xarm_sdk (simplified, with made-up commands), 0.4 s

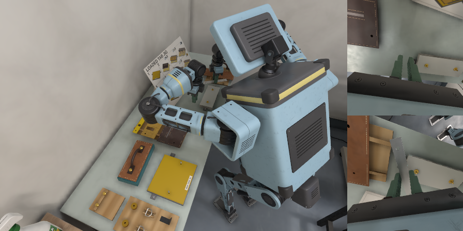R 506 -98 74, 0 0 -100, -90 43 0, 21. L 409 145 109, 0 0 -100, 50 -87 0, 14. Base. Camera -219 667 877, 58 -34 -74, -55 -83 -4
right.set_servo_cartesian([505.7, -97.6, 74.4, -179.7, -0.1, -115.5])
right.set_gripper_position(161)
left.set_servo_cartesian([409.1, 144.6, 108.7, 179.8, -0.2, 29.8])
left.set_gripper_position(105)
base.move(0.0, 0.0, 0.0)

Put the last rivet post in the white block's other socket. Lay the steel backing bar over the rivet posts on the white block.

right.set_servo_cartesian([469.8, -44.0, 75.5, -180.1, 0.1, -85.4])
right.set_gripper_position(3)
left.set_servo_cartesian([397.1, 251.1, 114.0, 180.6, -0.1, 17.0])
left.set_gripper_position(220)
base.move(-0.1, -0.3, 0.0)
